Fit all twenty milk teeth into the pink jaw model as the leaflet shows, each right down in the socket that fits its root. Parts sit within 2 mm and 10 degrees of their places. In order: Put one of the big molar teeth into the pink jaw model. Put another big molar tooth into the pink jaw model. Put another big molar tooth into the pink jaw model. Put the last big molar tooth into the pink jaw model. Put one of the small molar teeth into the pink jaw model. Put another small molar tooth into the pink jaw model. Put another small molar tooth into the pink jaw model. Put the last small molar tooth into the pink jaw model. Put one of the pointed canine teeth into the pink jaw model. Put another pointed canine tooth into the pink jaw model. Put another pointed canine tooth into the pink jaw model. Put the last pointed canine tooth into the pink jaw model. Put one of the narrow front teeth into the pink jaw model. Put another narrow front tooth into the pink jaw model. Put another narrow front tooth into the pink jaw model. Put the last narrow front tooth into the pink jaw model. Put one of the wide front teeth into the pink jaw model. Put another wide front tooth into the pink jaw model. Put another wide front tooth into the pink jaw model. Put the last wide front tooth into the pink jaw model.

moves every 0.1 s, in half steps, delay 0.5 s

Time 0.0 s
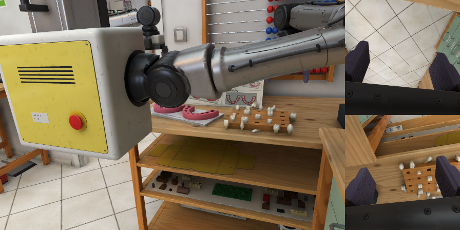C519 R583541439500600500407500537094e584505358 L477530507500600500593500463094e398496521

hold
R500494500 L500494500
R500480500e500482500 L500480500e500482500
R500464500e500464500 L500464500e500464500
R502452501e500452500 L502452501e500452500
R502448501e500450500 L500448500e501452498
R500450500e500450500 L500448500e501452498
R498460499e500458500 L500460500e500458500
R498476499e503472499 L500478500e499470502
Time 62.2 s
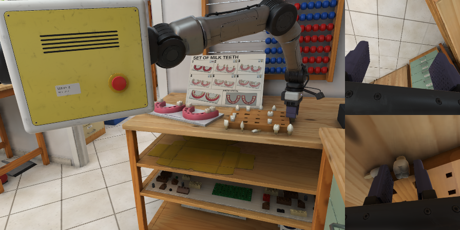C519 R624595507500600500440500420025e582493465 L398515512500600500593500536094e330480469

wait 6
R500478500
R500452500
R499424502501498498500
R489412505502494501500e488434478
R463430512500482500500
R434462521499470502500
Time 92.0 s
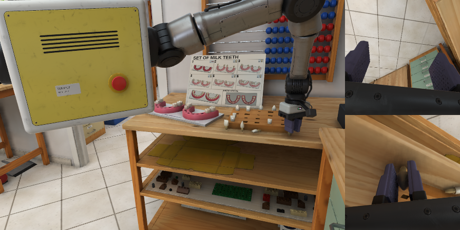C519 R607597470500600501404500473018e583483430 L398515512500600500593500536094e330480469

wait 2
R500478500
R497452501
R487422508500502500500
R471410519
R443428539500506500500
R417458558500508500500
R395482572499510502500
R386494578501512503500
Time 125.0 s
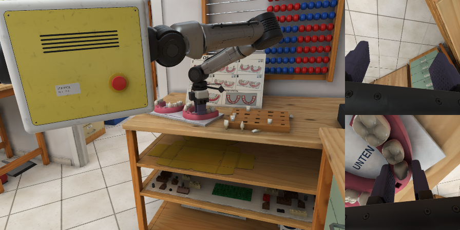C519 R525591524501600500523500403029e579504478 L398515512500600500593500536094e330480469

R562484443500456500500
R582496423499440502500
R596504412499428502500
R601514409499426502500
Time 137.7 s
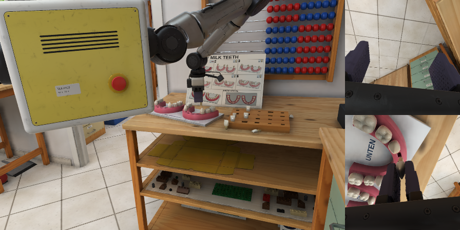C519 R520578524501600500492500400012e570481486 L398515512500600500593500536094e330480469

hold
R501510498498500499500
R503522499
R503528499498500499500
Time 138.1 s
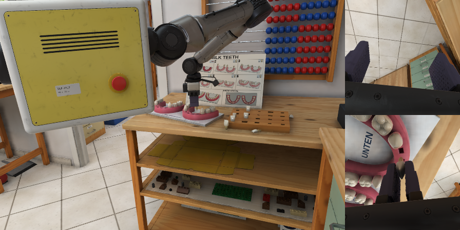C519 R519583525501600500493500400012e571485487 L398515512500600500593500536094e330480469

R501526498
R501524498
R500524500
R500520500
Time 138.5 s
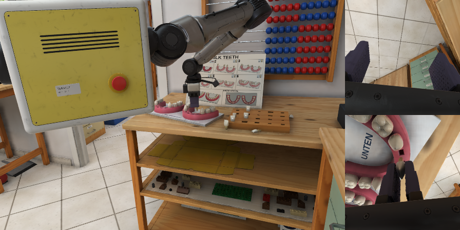C519 R519585525501600500493500400012e571488488 L398515512500600500593500536094e330480469

R500514500
R500508500
hold
hold
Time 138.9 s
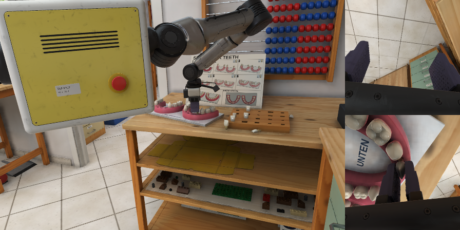C519 R519590525501600499493499400012e572493489 L398515512500600500593500536094e330480469

R500500500500500500510
hold
hold
hold
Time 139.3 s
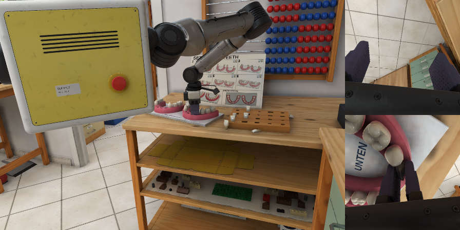C519 R519592525502600499493499400012e572495489 L398515512500600500593500536094e330480469

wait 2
R500496500
R500478500
R500454500
R504430501
R513420499500504500505
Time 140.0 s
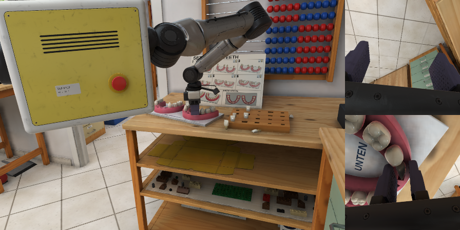C519 R519592525502600499493499400022e572495489 L398515512500600500593500536094e330480469

R539440492500510500500
R569472486500516500500
R605500478500522500500
R628518477499526502500e500452457
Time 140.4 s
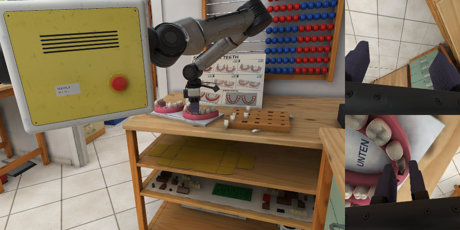C519 R519585525501600499493499400022e571487487 L398515512500600500593500536094e330480469

R632542477501528503500
R620562478502526501500
R587562481500520500500
R555546489500512500500
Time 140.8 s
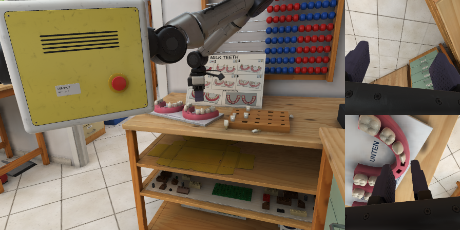C519 R529575523501600500485500401027e570472478 L398515512500600500593500536094e330480469

R525524495501506498500
R508510498
hold
hold
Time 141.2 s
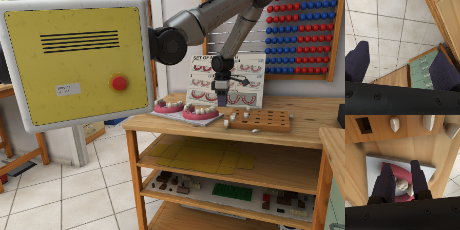C519 R555585518499600500466500406027e573472474 L398515512500600500593500536094e330480469

hold
hold
R500508500499500502500
R498518499
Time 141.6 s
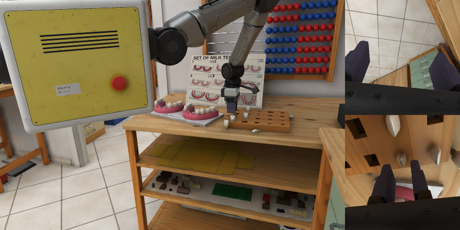C519 R560589517500600501463501407027e573474474 L398515512500600500593500536094e330480469

R498524499
R500522500
R501516503
R499510502
hold
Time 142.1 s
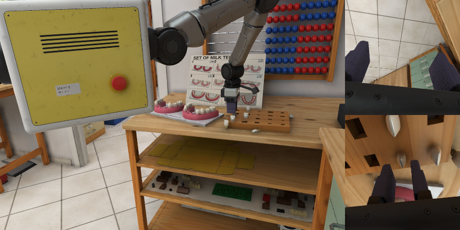C519 R560590517499600500463500407027e574476475 L398515512500600500593500536094e330480469

hold
R501500498
R501500498500500500480
hold
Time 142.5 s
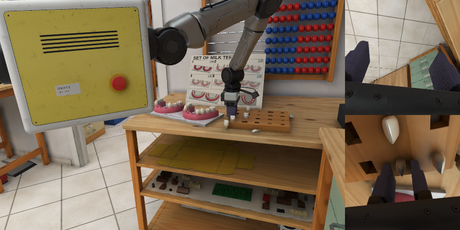C519 R560594517499600500463500407027e575479476 L398515512500600500593500536094e330480469

hold
hold
hold
hold
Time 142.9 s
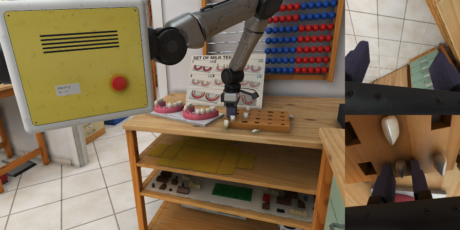C519 R560595516499600500463500407027e575479476 L398515512500600500593500536094e330480469

hold
hold
hold
hold
R500478500
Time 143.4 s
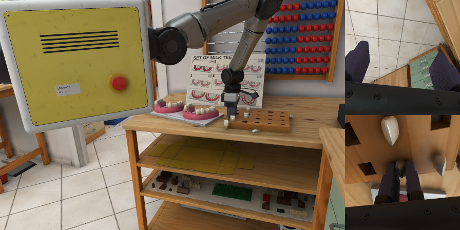C519 R560595516499600500463500407012e575479476 L398515512500600500593500536094e330480469

R500454500
R502426501
R499414502498498499500
R491432503498488499500
R477464506499474502500
R456488512499448502500e499504504
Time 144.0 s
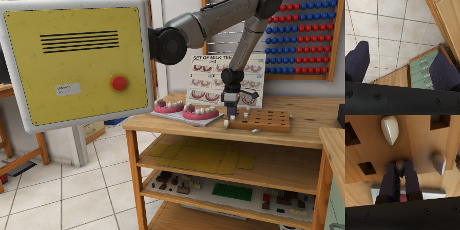C519 R560592516499600500463500407012e574475474 L398515512500600500593500536094e330480469

R439498520500424500500e502518518
R425502523500408500500e506528523
R419500525502400501500e508536524
R417500524502396501500e508544527
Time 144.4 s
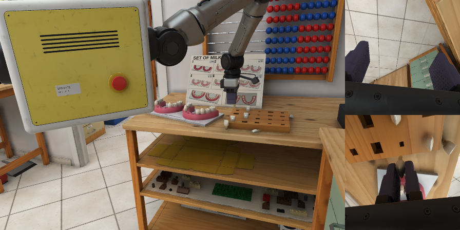C519 R559577517500600500468500405012e571466469 L398515512500600500593500536094e330480469

R419500525500396500500e509554530
R416502526500396500500e508566534
R420504526500402500500e513578530
R442504519501428503500
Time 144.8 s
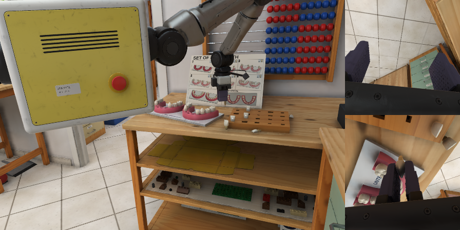C519 R546576521500600499524499403012e572471473 L398515512500600500593500536094e330480469

R465506510501456503500
R477508506500470500500
R480508506500472500500
R477508506500472500500
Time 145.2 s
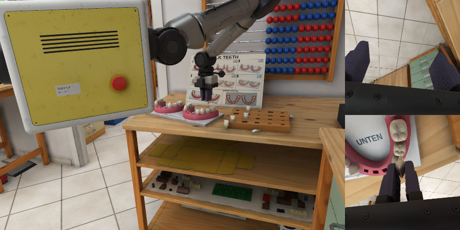C519 R528577527501600500584499445012e574484480 L398515512500600500593500536094e330480469

R478508507500474500500
R480508506500474500500e513624484
R476514508500468500500e504670476
R462526511500454500500e481670492
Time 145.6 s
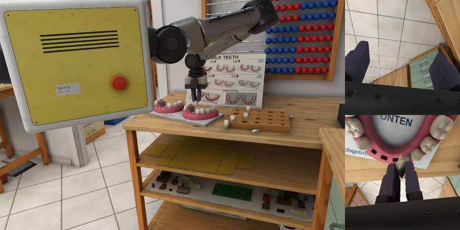C519 R521578529500600500597500476012e576495482 L398515512500600500593500536094e330480469

R459530511500454500500e470618509
R473522508501472498500e479558510
R492512504501490498500e491524503
R500504500500496500500
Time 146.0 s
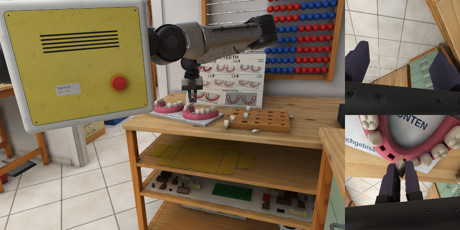C519 R516579531500600499600500496012e578519479 L398515513500600500593500536094e330480469

hold
hold
hold
R500510500500502500500
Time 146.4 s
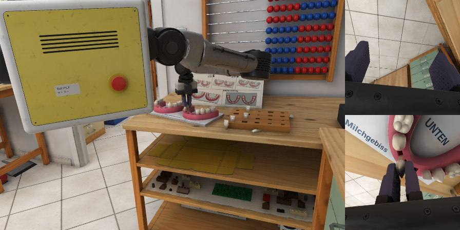C519 R510584532501600500598500521012e573536481 L398515513500600500593500536094e330480469

R500520500
R500526500
R500526500
R500522500
